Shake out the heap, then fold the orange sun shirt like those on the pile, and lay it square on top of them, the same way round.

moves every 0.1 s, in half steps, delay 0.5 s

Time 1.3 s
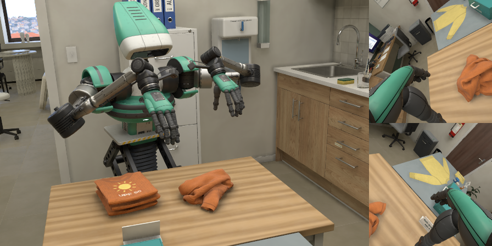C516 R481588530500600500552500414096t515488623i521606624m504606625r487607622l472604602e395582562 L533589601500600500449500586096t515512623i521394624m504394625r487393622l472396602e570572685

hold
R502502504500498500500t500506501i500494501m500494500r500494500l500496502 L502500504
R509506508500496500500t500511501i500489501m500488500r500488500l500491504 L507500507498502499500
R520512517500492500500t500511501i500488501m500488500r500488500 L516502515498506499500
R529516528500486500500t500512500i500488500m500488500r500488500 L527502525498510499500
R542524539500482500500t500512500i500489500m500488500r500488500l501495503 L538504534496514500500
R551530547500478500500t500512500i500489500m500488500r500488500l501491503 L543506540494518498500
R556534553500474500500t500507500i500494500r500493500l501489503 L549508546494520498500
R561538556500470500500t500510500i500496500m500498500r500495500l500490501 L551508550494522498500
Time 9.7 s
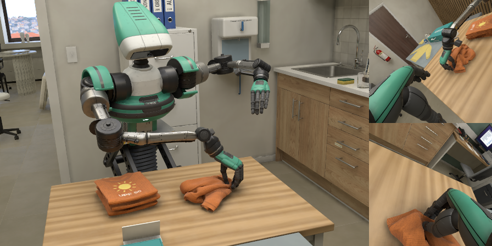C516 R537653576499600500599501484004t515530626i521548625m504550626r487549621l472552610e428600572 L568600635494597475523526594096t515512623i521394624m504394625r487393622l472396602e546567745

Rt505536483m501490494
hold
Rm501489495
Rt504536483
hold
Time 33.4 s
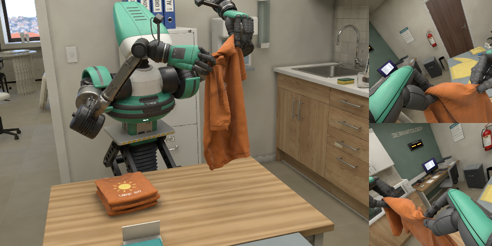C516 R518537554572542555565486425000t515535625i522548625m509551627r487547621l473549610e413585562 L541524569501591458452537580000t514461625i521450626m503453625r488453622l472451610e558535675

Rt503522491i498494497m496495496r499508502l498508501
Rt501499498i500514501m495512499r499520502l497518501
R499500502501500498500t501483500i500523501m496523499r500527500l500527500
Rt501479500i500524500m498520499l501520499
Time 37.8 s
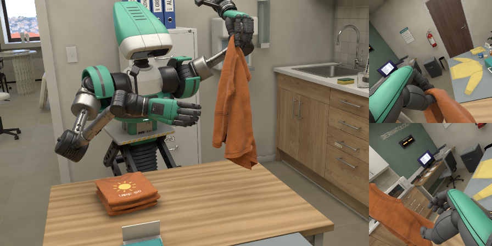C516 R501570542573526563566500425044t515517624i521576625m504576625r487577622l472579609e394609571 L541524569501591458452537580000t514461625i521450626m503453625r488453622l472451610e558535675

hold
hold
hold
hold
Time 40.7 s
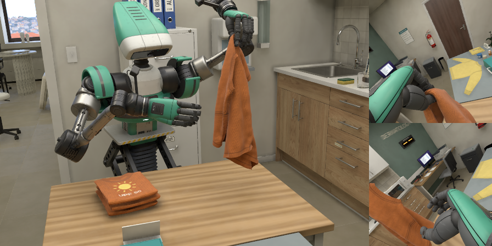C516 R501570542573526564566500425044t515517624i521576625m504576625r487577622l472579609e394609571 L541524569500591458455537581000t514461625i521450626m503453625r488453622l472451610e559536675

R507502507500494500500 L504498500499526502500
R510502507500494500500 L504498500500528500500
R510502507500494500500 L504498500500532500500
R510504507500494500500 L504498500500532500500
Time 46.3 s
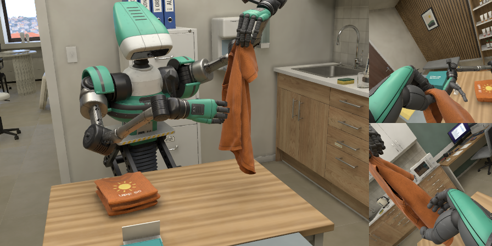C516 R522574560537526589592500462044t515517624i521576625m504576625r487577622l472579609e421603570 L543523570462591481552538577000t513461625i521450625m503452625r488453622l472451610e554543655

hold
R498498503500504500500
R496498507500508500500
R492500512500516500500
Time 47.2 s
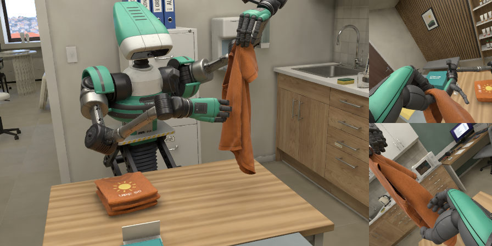C516 R523574562540526588591500459044t515517624i521576625m504576625r487577622l472579609e419605571 L543523570462591481552538577000t513461625i521450625m503452625r488453622l472451610e554543655

R492500528500528500500e463516509
R495500526500526500500
R499498521500522500500
R502500518500516500500
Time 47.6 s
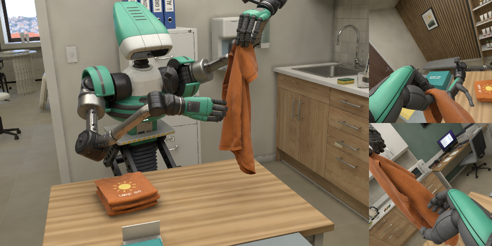C516 R521574567557526578581500441044t515517624i521576625m504576625r487577622l472579609e409610572 L543523570462591481552538577000t513461625i521450625m503452625r488453622l472451610e554543655

R505502515500510500500
R510502514500506500500
R515504514500506500500
R519504515
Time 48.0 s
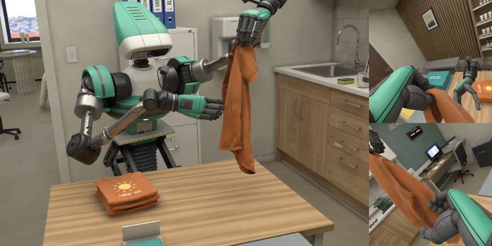C516 R521574571570526566569500427044t515517624i521576625m504576625r487577622l472579609e402613574 L543522570462591481552538577000t513461625i521450625m503452625r488453622l472451610e554543655

R521506516500504500500
R522506517500504500500
R520506517500504500500
R520506517500504500500
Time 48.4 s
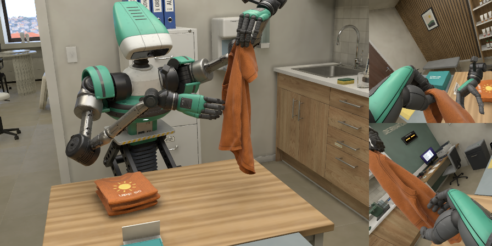C516 R523575574574526562564500423044t515517624i521576625m504576625r487577622l472579609e403614574 L543523570462591481552538577000t513461625i521450625m503452625r488453622l472451610e554543655

R519506515
R517506511
R512504508500502500500
R507502507
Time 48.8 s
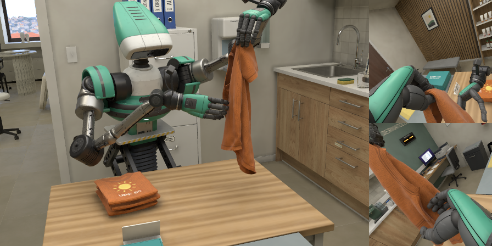C516 R527576577576526560562500421044t515517624i521576625m504576625r487577622l472579609e406615575 L543523570462591481552538577000t513461625i521450625m503452625r488453622l472451610e554543655

hold
hold
hold
hold
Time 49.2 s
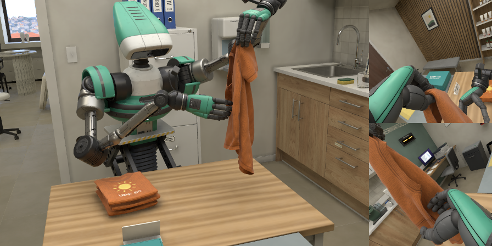C516 R531578579577526558561500420044t515517624i521576625m504576625r487577622l472579609e409616576 L543523570462591481552538577000t513461625i521450625m503452625r488453622l472451610e554543655

R500500500
hold
hold
hold
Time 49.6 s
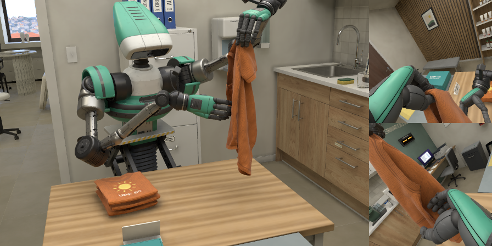C516 R531578580577526558560500420044t515517624i521576625m504576625r487577622l472579609e410616576 L543523570462591481552538577000t513461625i521450625m503452625r488453622l472451610e554543655

hold
hold
hold
hold
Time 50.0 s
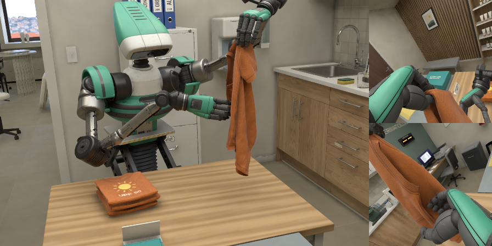C516 R531578580577526558560500420044t515517624i521576625m504576625r487577622l472579609e410616576 L543523570462591481552538577000t513461625i521450625m503452625r488453622l472451610e554543655

hold
hold
hold
hold
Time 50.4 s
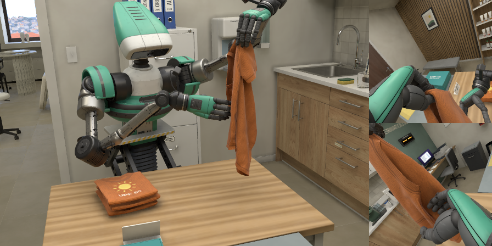C516 R531578580577526558560500420044t515517624i521576625m504576625r487577622l472579609e410616576 L543523570462591481552538577000t513461625i521450625m503452625r488453622l472451610e554543655

R501500503500502500500
R502500504500506500500 L499498502500498500500
R502502508500510500500 L499498502500496500500
R503502509500514500500 L498498503500492500500
R506502513500518500500 L498500503500492500500
R506502516500520500500 L495500504500492500500
R506504516500520500500 L496498502500490500500
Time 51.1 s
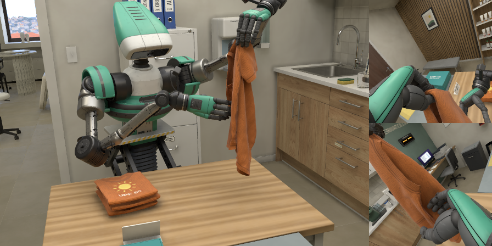C516 R531578580578526557559500420044t515517624i521576625m504576625r487577622l472579609e410617577 L543523570462591481552538577000t513461625i521450625m503452625r488453622l472451610e554543655

R507506514500520500500 L496498502500490500500
R506504513500520500500 L496498502500492500500
R504502512500518500500 L496498502500492500500
R503500509500512500500e513504506
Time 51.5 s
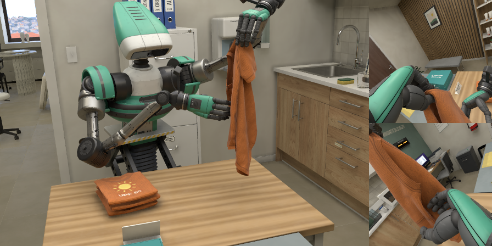C516 R532578581583526550552500415044t515517624i521576625m504576625r487577622l472579609e411619579 L543523571463591480548538579000t513461625i521450625m503452625r488453622l472451610e556544657

R503500507500508500500e504494493 L499498502500496500500
Re499492490
R500500500500502500500
hold
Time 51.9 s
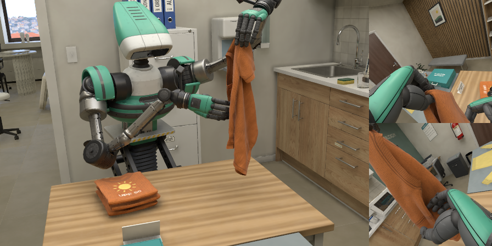C516 R534579584590526536538500407044t515517624i521576625m504576625r487577622l472579609e417623584 L542523571464591477543537582000t513461625i521450625m503452625r488453622l472451610e558545660

hold
hold
hold
hold
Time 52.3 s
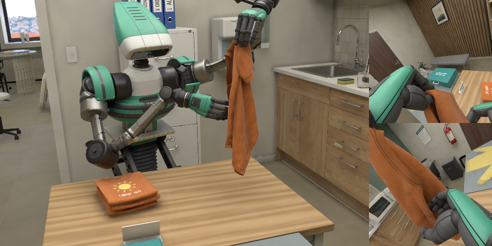C516 R534580585591526532533500406044t515517624i521576625m504576625r487577622l472579609e417622583 L542522571465591476540537584000t513461625i521450625m503452625r488453622l472451610e558545661

hold
hold
hold
hold
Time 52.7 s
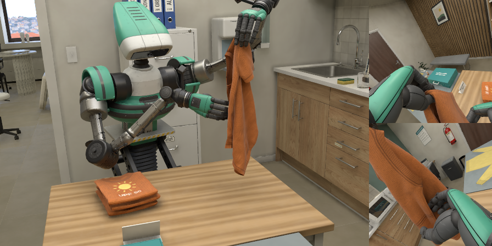C516 R534580584591526531533500405044t515517624i521576625m504576625r487577622l472579609e417622583 L542522571465591476540537583000t513461625i521450625m503452625r488453622l472451610e558545661

hold
hold
hold
Rt500501500r500499500
Rt500505500i500495500m500495500r500495500l500495500
